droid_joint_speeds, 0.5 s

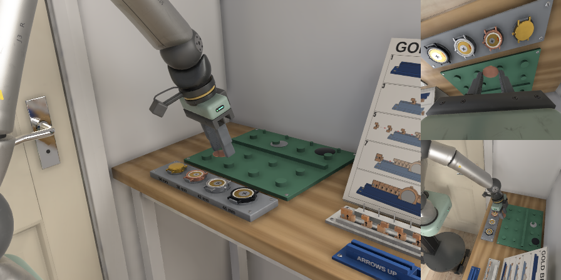R joints -5 19 10 115 -21 31 41, 541 92 61, 30 -5 -95, 18 98 0, 36. Torso joints 486. Camera -36 -548 404, 61 71 -35, 73 -67 -9

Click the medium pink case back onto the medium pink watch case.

[-0.04, -0.12, 0.06, 0.34, -0.06, -0.25, -0.10, 0.70, 0.000]
